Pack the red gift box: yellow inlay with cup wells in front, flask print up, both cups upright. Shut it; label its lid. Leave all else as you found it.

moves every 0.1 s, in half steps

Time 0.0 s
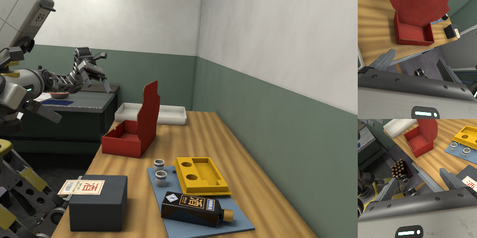C517 R419551405531559575590507458110e356572348 L420557527552563442452465419110e359569604

hold
R500494500 L500494500
R500482500e500482500 L500482500e500482500
R500466500e500466500 L500466500e500466500
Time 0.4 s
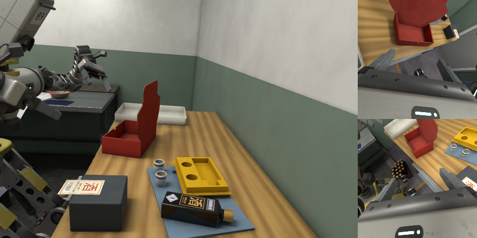C517 R419548405531559575590507458110e356570348 L420554527552563442452465419110e359567604

R500454500e500454500 L500454500e500452502
R500452500e500452498 L500452500e500448502
R500458500e500458500 L500458500e500456500
R500462500e500462500 L500462500e500462500
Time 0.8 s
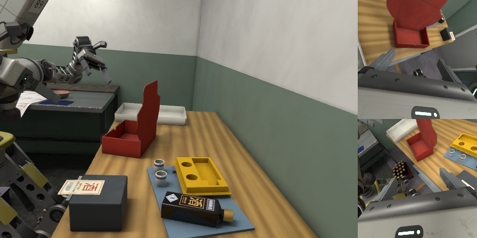C517 R419538405531559575590507458110e357560348 L420544527552563442452465419110e359556604

R500468500e500468502 L500466500e500470498
R500480500e498480504 L500480500e502486496
hold
hold
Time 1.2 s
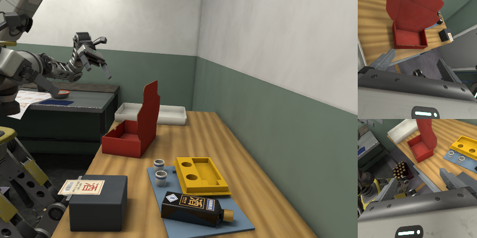C517 R419534405531559575590507458110e356556348 L420541527552563442452465419110e359552604

hold
hold
hold
R500500500e510506503
Re518516505
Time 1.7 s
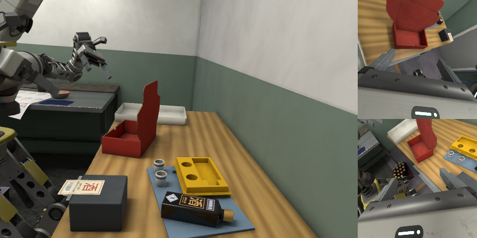C517 R419534405531559575590507458110e357556348 L420541527552563442452465419110e359552604

Re524522507
Re528524509
Re531524512
Re533526514
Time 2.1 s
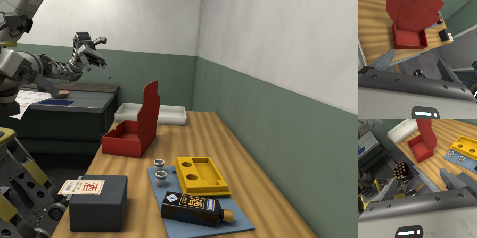C517 R419534405531559575590507458110e363561351 L420541527552563442452465419110e359552604

Re537526516
hold
hold
hold
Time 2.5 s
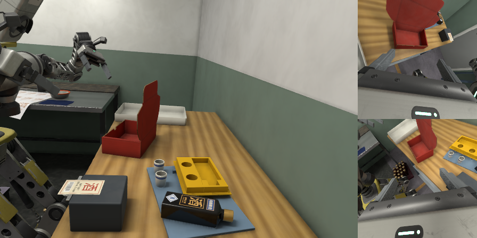C517 R419534405531559575590507458110e368565353 L420541527552563442452465419110e359552604

B501500502
B504500513
B509500529
B513501543
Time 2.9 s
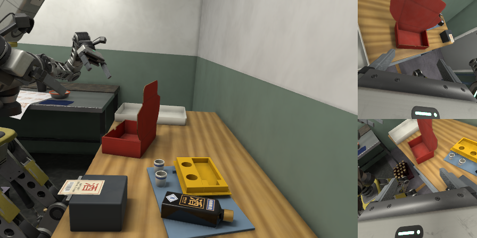C517 R423534409528559576592507462110e375565354 L419541530555563444455466417110e356552605

B514501548
R502500502 L500500502 B513500542
B508500526
R500500498
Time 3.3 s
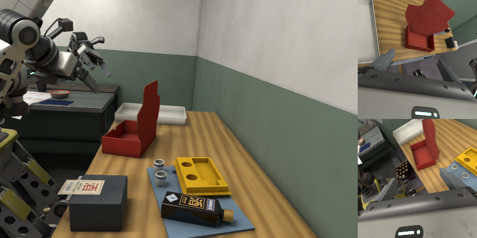C517 R437535420518559579596507473110e395564359 L418541540561563451466465413110e345552606

R496498498 L498500498
hold
hold
hold
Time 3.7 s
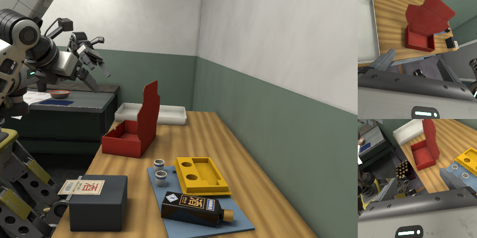C517 R436534420518559579596507473110e394565359 L418541540561563451466465413110e345552606

hold
R524516501498508502494 L502514504504512494500
R550532505494516506484 L503528510507524490500
R572544508489522509500 L507538514509534486500
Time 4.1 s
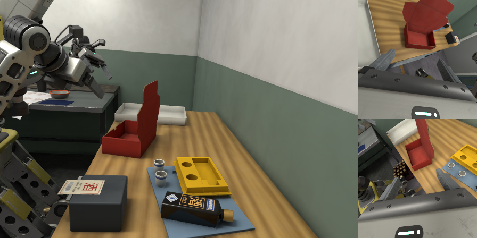C517 R443539421522562575593509465094e394564359 L418545541558561446453470417110e346559604

R586552507487528509491 L507546516513540483500
R592558507489530509500 L512548509515542481500
R594558507489532509492e516472497 L516544497513542481500
R594558505487534509500e536482510 L525538477513542481500
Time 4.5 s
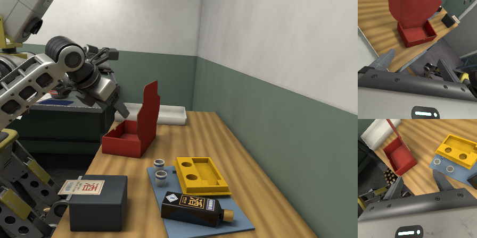C517 R463552422533571563582512444077e396557357 L421555542547560435426487434110e347571599

R594558505485534511495e551500523 L534532460513542481500
R592558505487534511500e562514537 L534524456513536485500
R592558505487536511500e564522545 L528514459509526488500
R592558505485538513500 L515506475504512494500
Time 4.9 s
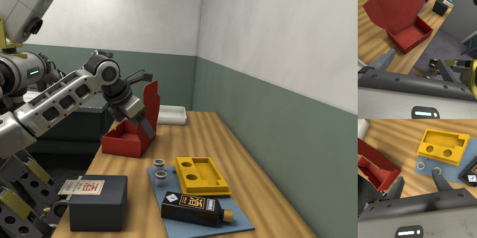C517 R484565424539580545563512424072e408560365 L428560533537561429411500454110e357570600

R592558505483538513500 L504502492502504498500e508494502
R590556505483540513500
R588556505483542513497 L500498502
R588558505483542513500
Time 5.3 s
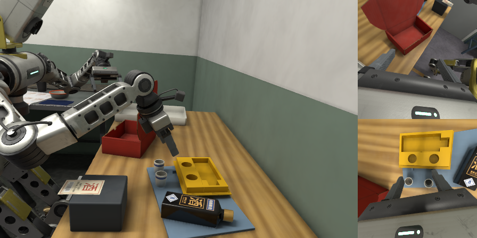C517 R503578425540589522537507407069e423561379 L428559532536561430411500454110e358569600

R584554506483540511500
R566542506487532509500 L500500500
R544528502492522506500
R524514501496512502500
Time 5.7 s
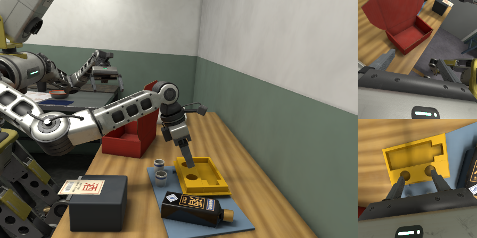C517 R516586425537593507516500401069e433559393 L428559532536561430411500454110e358569600

R510504503
hold
R500500500500500500500
hold
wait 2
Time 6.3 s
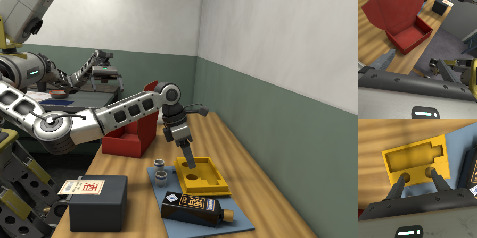C517 R517587426537593506516500401069e434559394 L428559532536561430411500454110e358569600

R502522502
R504546504500500502500
R504552504
R500544502
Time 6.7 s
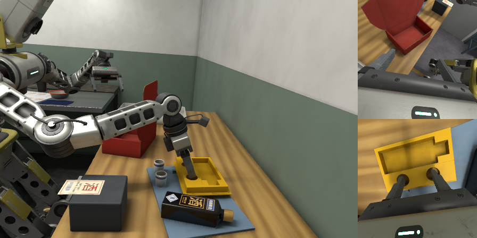C517 R517595426536593506516500401069e433562395 L428560532536561430411500454110e358569600

R498526500
hold
hold
R500500500500500500469
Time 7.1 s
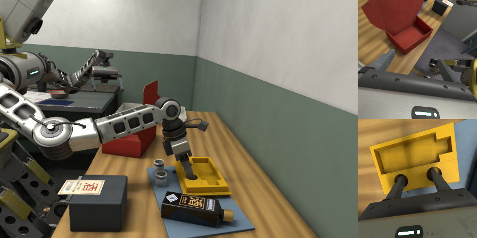C517 R517598426536593506516500401069e432563395 L428559532536561430411500454110e358569600

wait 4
R500500500500500500492
hold
hold
R500466500500500500490
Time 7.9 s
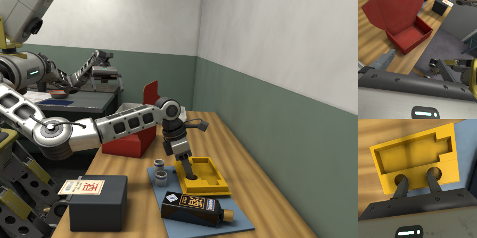C517 R517597426536593506516500401045e432563395 L428560532536561430411500454110e358569600

R494436496
R467430480500504500500
R438446461500506500500
R421462448500506500500e452508427
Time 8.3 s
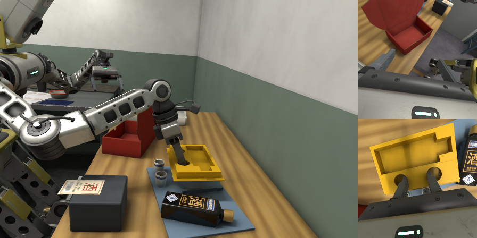C517 R508583420537593505513500401045e430560388 L428559532536561430411500454110e358569600

R411476443500506500500e442512425
R407482441500506502500
R407482441500506502500
R402482451500508502500
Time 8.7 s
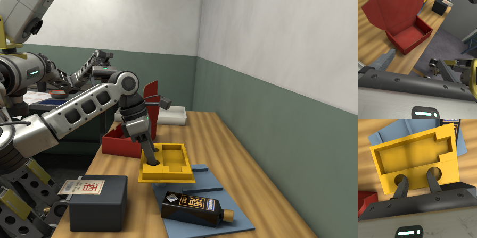C517 R488579407537593503508500400045e416560371 L428559532536561430411500454110e358569600

R400484467500508502500
R400488499500510502500
R406492533502510502500
R422498566502510500500
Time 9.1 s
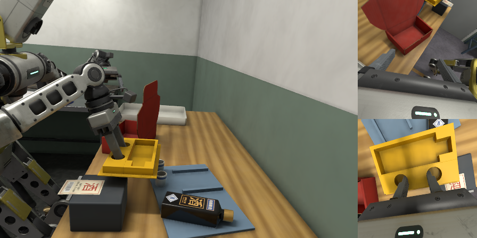C517 R467576410537593500500500400045e403555360 L428559532536561430411500454110e358569600

R441502589500510500500e539512526
R460506602500508502500e564504541
R472506607502506502500e575498556
R478508609502506500500e579494566
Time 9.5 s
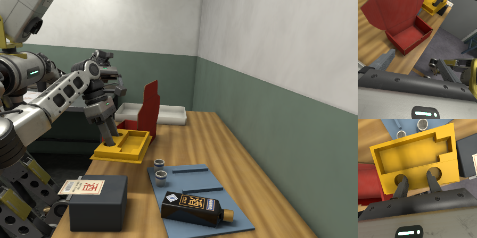C517 R458578432537593498494500400045e415557369 L428559532536561430411500454110e358569600

R482510609502506500500e578482574
R486508609502506500500e574476578
R490508610502504500500e569464588
R490510610500504500500e561460587
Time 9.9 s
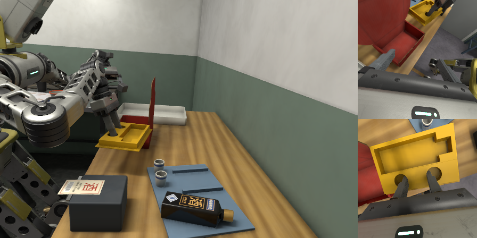C517 R455580456537593496490500401045e432551387 L428560532536561430411500454110e358569600

R490510610500506500500e553454593
R488510610502506500500e545446599
R488508608502504500500e533442598
R491506602502504500500e523446597
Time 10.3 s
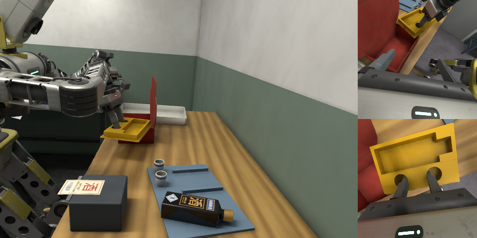C517 R453581480537593494486499401045e442540409 L428559533536561430411500454110e358569600

R491506592502504500500e511464591
R492510566
R496504540500502500500
R497500518
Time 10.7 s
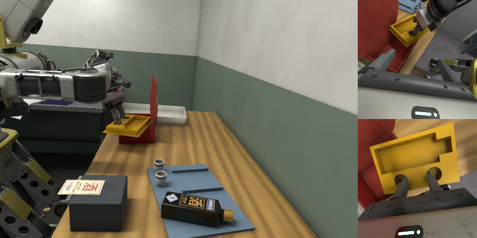C517 R451583493536593493483500401045e443535424 L428559532536561430411500454110e358569600

R500500506
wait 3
R500500500
hold
hold
R490496532500486500500 L495498520500492500500
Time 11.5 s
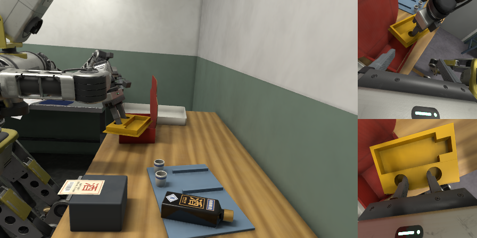C517 R451583493536593494483500401045e443536425 L428559532536561430411500454110e358569600

R484494565500472500500 L490494544500484500500
R489496590500466498500 L484492565500478500500
R499500600502462498500 L484492579500474502500e450522491
R505502588502468498500 L481492585500474502500
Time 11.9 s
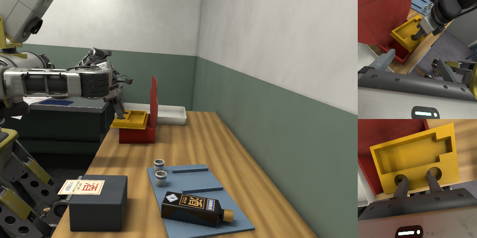C517 R449583511537593503508500400045e442535438 L425558546547561436420500441110e347570600

R510502567500478498500 L482492581502474500500
R508502536500488500500 L487494561502480500500
L492496540500486502500
R502500500 L495498520
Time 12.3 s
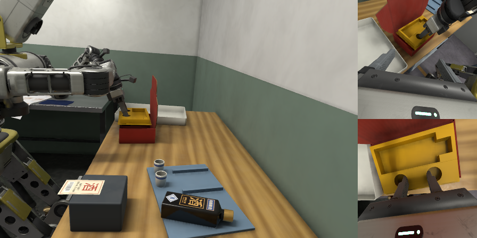C517 R450583520537593506519499402045e440535445 L422556559556561444430499429110e342575597

L498498508502498500500
hold
hold
hold
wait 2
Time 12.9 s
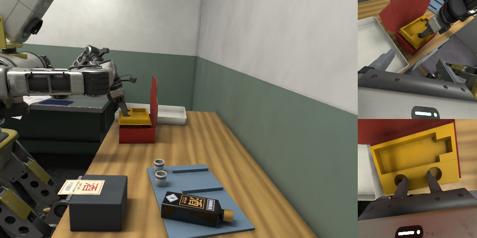C517 R451583520537593507518500402045e440535445 L422556560556562445430500428110e342575597

R508506500500498498500
R516512501
R514518501
R506522500
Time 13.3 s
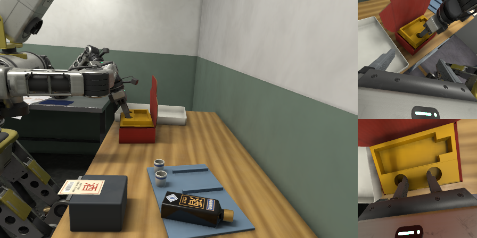C517 R453585520537593507519500402045e440536445 L422556560556562445430500428110e342575597

R500532500
R500542500
R500552500
R500556502
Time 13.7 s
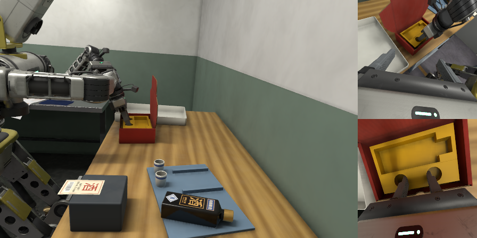C517 R453595520537593507519500402045e440541445 L422556560556562445430500428110e342575597

R500544500
R498528500
R498514500
R500506500
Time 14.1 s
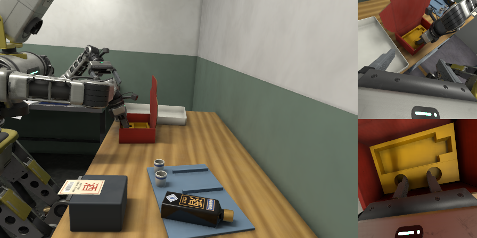C517 R453602521537592507519500402045e440545445 L422556560556562445430500428110e342575597

hold
hold
R503502482500504500500 L509502490500502500500
R506502464500508500500 L515500479500506500500
R508502454500510500500 L520498469500508500500
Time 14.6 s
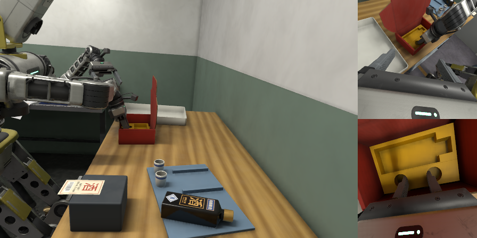C517 R454602517537593506517500401045e440545442 L423556558555562444429500430110e343573598

R508502454500510500500 L522500465500508500500
R511502452500510500500 L526500459500512500500
R511502452500510500500 L531498454500514500500
R509502452500510500500 L531498454498512500500
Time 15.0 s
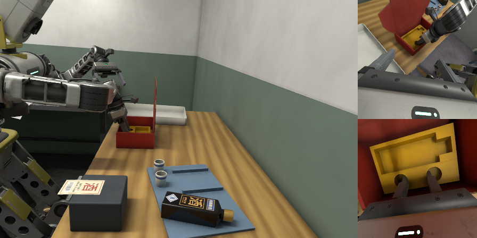C517 R456602507537593503509500400045e442545433 L429556549550562440423500436110e348565602

R509502452500510498500 L526498457498512500500
R509502452500512498500 L524500463500510500500
R509502452500512500500 L522500467500508498500
R508502458500508500500 L517500473500506498500
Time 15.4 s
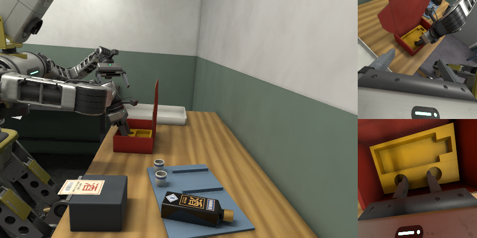C517 R457602497538592500501500400045e443545425 L434556541545562436418500442110e356561604

R506502466500506500500 L511498481500506500500
R503502480 L507498490
R501502490500502500500
hold
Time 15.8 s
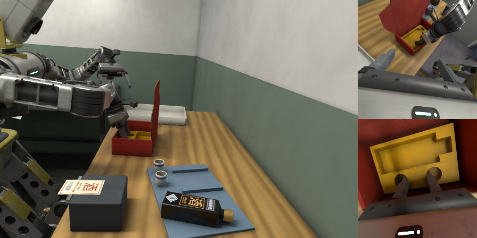C517 R458602492538593499498500400045e443545421 L436556538543562435417500445110e360562603

hold
hold
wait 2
R502502500500502500510
hold
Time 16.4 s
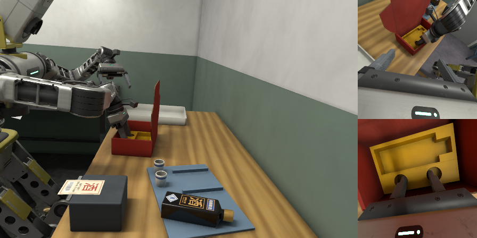C517 R458602492538593499497500400055e443545421 L436556538543562435417500445110e360562603

hold
L500500498
R498484500
R500456500e502470498
